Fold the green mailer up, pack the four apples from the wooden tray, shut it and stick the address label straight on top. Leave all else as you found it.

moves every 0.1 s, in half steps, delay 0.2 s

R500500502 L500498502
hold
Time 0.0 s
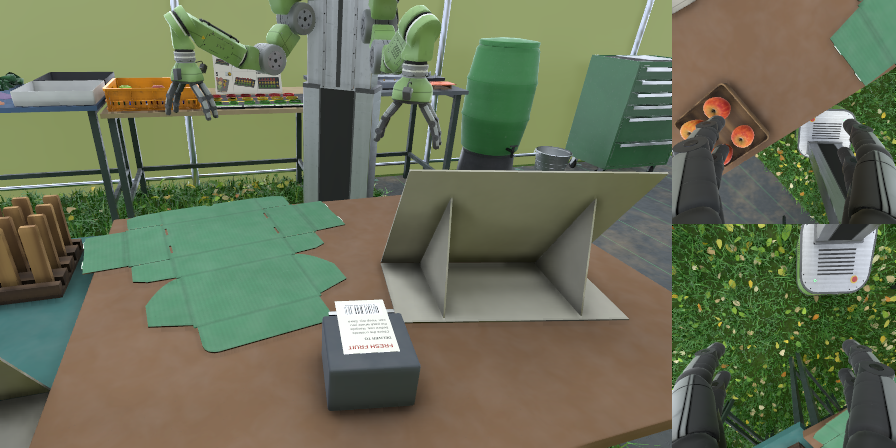C526 R392575591500600500593500464126t518426647i518574647m482574647r482426647e447539638 L549569516500600500407500536126t518574647i518426647m482426647r482574647e541529589

hold
R502498502
hold
L502500502
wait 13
B503498501
B509492504
B519484509
B529476513
B537469516
B543463519
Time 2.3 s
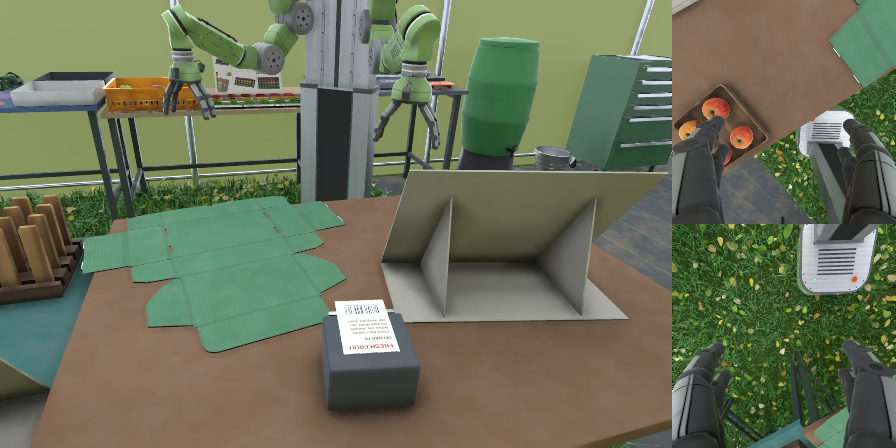C526 R387574585499600500594500467126t518426647i518574647m482574647r482426647e439539632 L545569514500600500406500534126t518574647i518426647m482426647r482574647e534529586

B548460521
B552458522
B552458523
B550458523
B547461521
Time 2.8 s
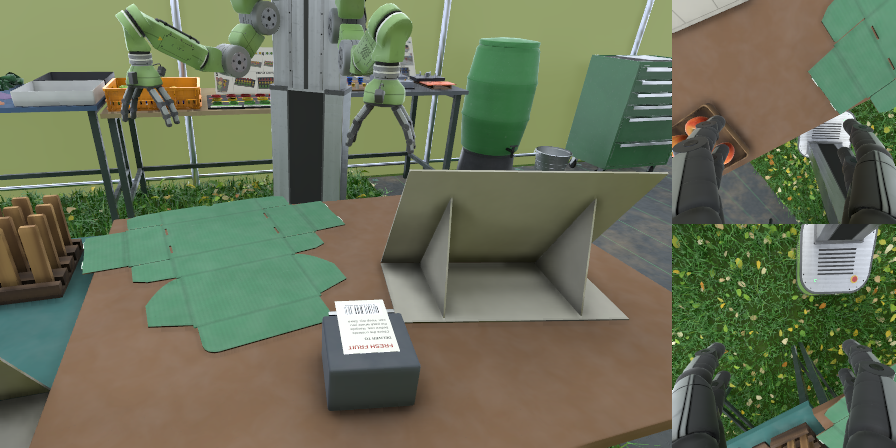C526 R364575562500600500596500473126t518426647i518574647m482574647r482426647e412539611 L527569502500600500404500527126t518574647i518426647m482426647r482574647e510529572

B542465518
B536471515
B527477512
B517485508
B507493504
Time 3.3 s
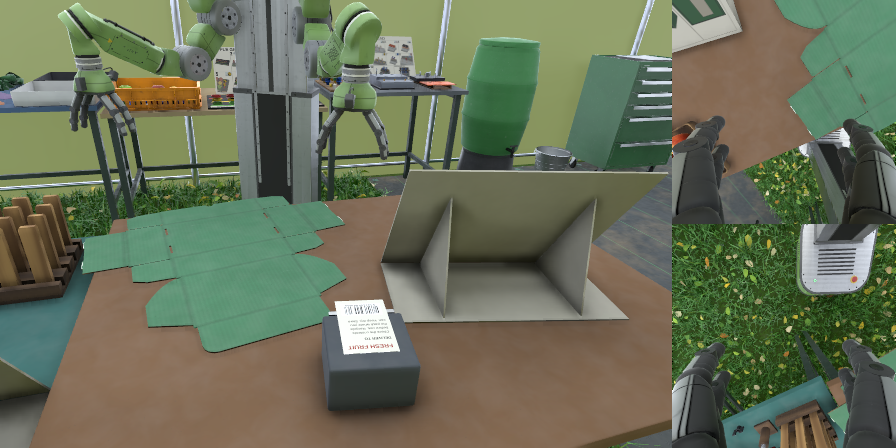C526 R344575538501600500598500480126t518426647i518574647m482574647r482426647e391539592 L511569489501600500402501521126t518574647i518426647m482426647r482574647e491529560

hold
hold
hold
hold
hold
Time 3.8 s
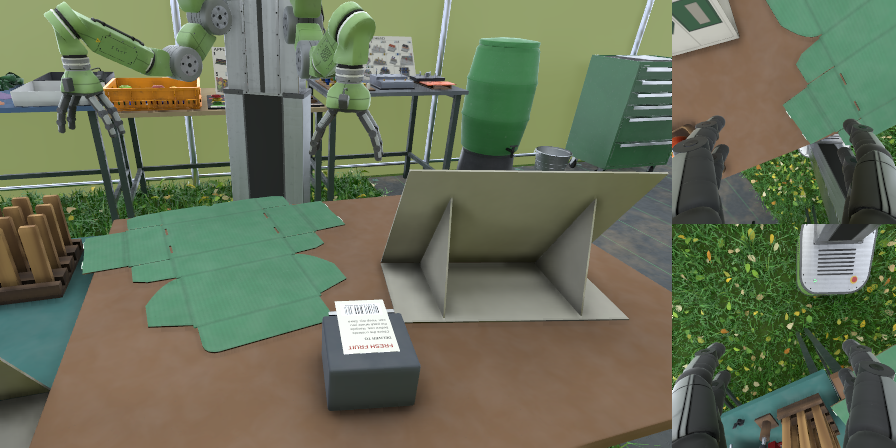C526 R343574535500600500598500481126t518426647i518574647m482574647r482426647e389539590 L510569488500600500402500520126t518574647i518426647m482426647r482574647e490529559

hold
hold
hold
hold
hold
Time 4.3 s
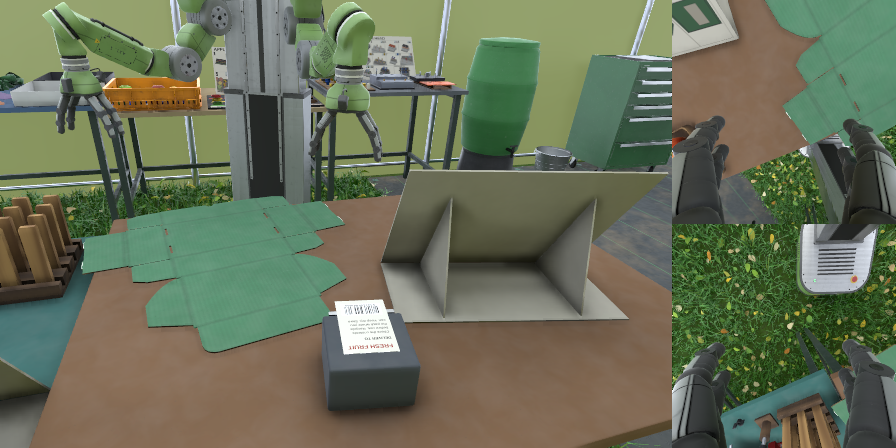C526 R342575534500600500598500481126t518426647i518574647m482574647r482426647e388539590 L509569487500600500402500520126t518574647i518426647m482426647r482574647e489529558

hold
L496498498500506500500
L493498495500516500500
L489498493498528498500
L485496490498540498500
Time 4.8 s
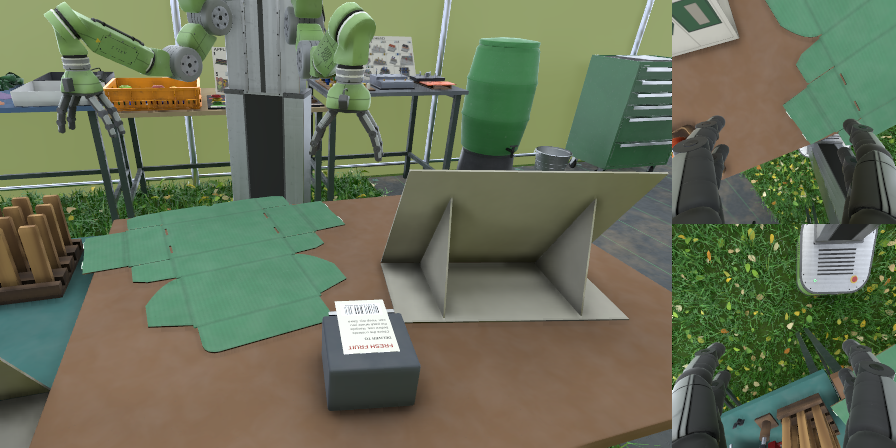C526 R342575535500600500598500481126t518426647i518574647m482574647r482426647e388539590 L509569487500600500403500525126t518574647i518426647m482426647r482574647e490529558

L481494488498552498500e497498494
L476492483498562498500e497496492
L472494480498570498500e495498489
L467492478499578496500e495500489
L463490477499586496500e494498487
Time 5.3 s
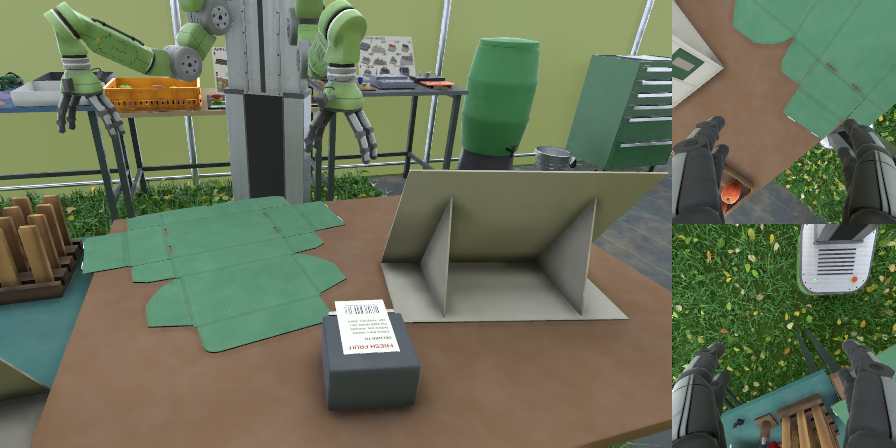C526 R343575535500600500598500481126t518426647i518574647m482574647r482426647e388539590 L504568483502600498422503562126t518574647i518426647m482426647r482574647e489530556

L461490477499590494500e494498487
L459490477499594494500e492500487
L456490478499594494500e492500487
L456490478499594494500e492498487
L456488480499592494500e490496487
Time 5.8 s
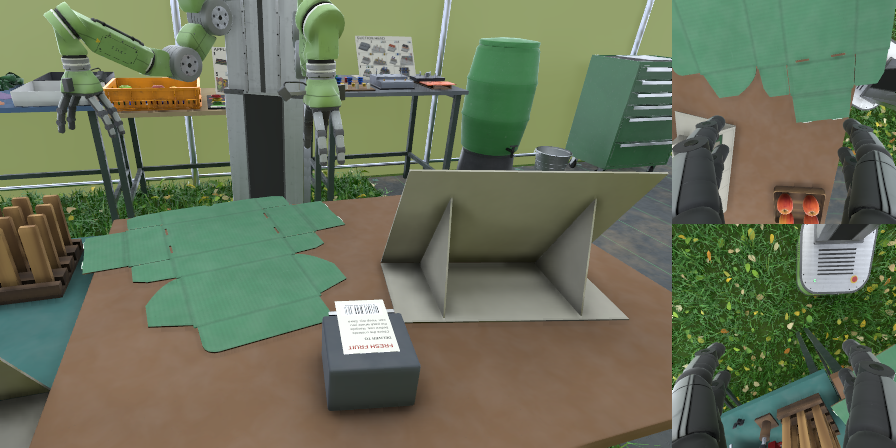C526 R342575535500600500598500481126t518426647i518574647m482574647r482426647e388539590 L494566476505600495491506599126t518574647i518426647m482426647r482574647e487529552

L456488482499588492500e489498489
L458490485499582492500e489498489
L461490487499574494500
L467490490499564494500
L471492490499554494500
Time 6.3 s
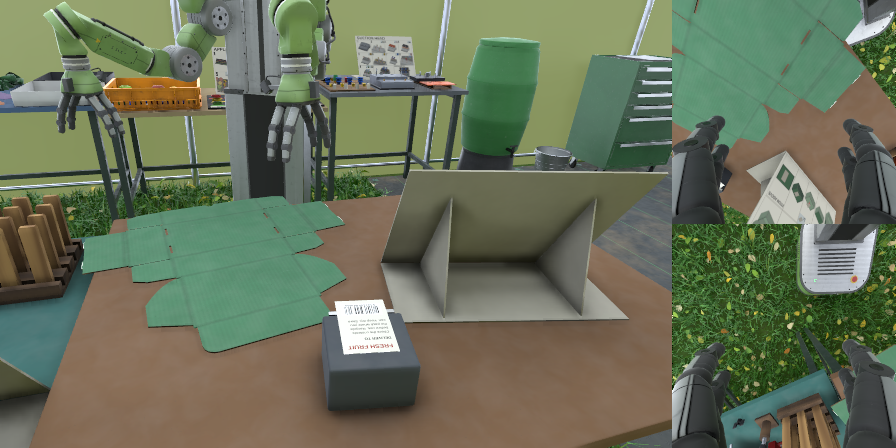C526 R342575535500600500598500481126t518426647i518574647m482574647r482426647e388539590 L483564471506599490565504576126t518574647i518426647m482426647r482574647e484529549

L477494493501544496500e493498491
L484494496501532496500e497494496
L490496501500520498500e498496498
L496500501e500502500
Le500502500
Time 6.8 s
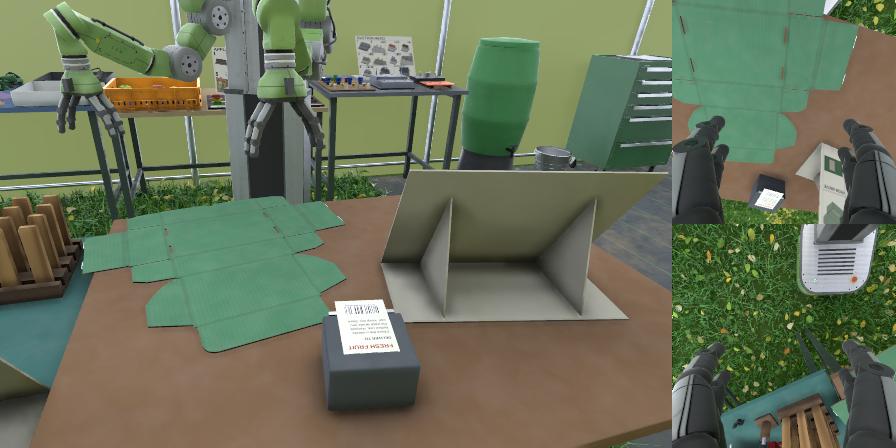C526 R342575535500600500598500481126t518426647i518574647m482574647r482426647e388539590 L476562469506599488590500544126t518574647i518426647m482426647r482574647e482529547

hold
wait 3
L501498504
hold
hold
hold
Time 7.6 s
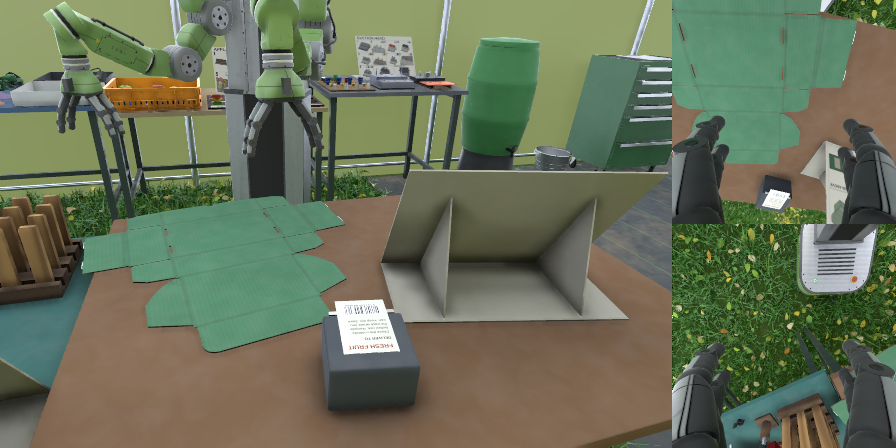C526 R342575535500600500598500481126t518426647i518574647m482574647r482426647e388539590 L476562469506599488591500542126t518574647i518426647m482426647r482574647e482529547

R502498500
R505498493500492500500 L500498502
R513496475500480500500
R526494455498464502500
R543490435498446502500e489492478 Le500502500
R560488421498432502500
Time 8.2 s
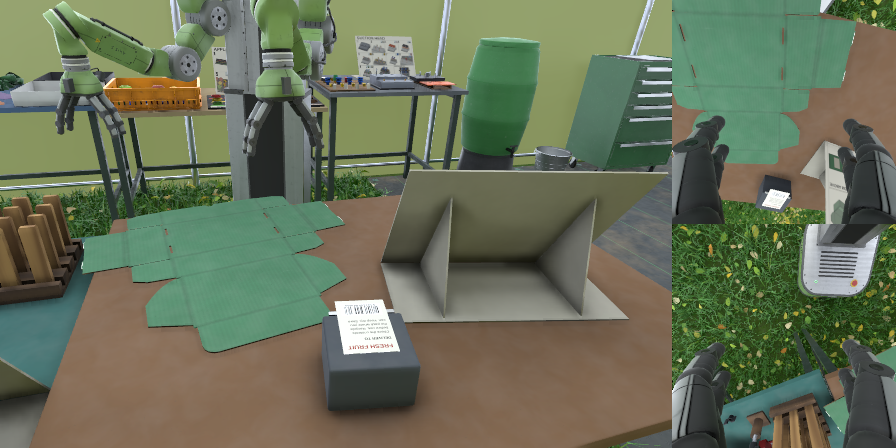C526 R345574529500600500600500494126t518426647i518574647m482574647r482426647e387539588 L476562469506599488591500542126t518574647i518426647m482426647r482574647e482529547

R580484411496420501500
R601482406494410501500
R619478408494404501500
R634476416494402503500
R644474430494404503500
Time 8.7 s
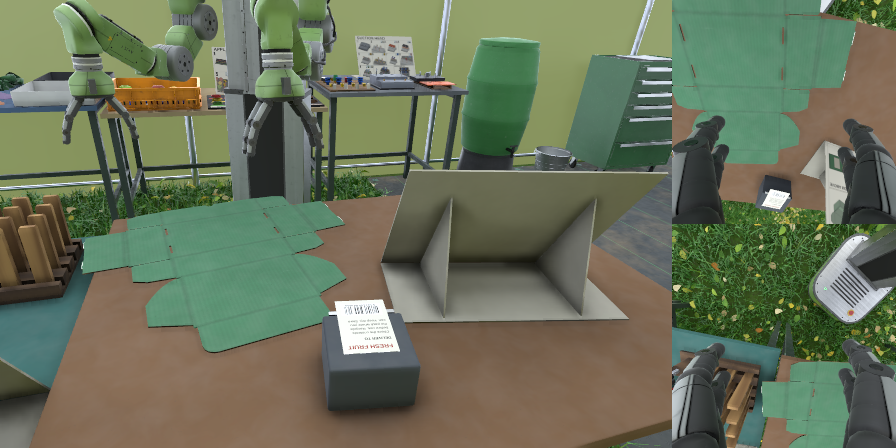C526 R367570506499600497578503563126t518426647i518574647m482574647r482426647e386537577 L476562469506599488591500542126t518574647i518426647m482426647r482574647e482529547

R648472444494408503500
R642474464494416501500
R626476478494426501500
R604480489494440499500
R577484496496456499500
